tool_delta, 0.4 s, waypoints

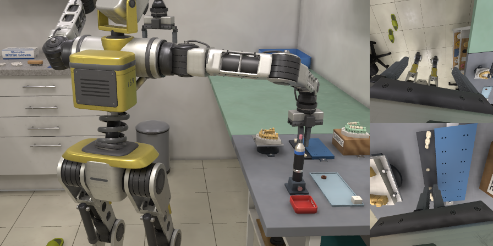R 417 574 1466, 0 100 0, 99 0 16, 11. L -99 278 1755, 0 100 0, 95 0 -30, 110. Base. Camera 612, 0 32 95, 100 0 0

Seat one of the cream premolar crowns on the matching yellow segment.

R501495516500500502500 L500500500 B500500500
